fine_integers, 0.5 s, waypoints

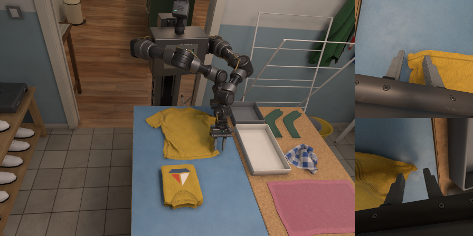R 469 181 869, 3 18 -98, 18 97 18, 36. L 723 70 865, 46 -8 -88, -17 -98 0, 36. Base. Camera 1455 -510 1889, -67 28 -68, 29 95 11
46914,18111,86897,2854,30978,2884,3593,72299,6996,86476,29967,-2622,7411,3574,0,0,0

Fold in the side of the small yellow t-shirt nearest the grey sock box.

46883,18209,84066,2756,31007,3034,3593,72333,6961,84118,29956,-2704,7409,3574,1,0,3
